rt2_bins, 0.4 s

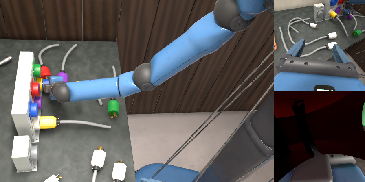R 561 -545 870, 11 -74 -66, -14 -67 73, 49. L 390 53 989, 61 -61 -50, -74 -67 -7, 94. Base. Camera 635 277 1909, -33 -53 -78, -93 34 16

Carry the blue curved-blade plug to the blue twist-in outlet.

0 118 132 150 126 130 132 150 128 128 128 128 128 128 0 127 128 127
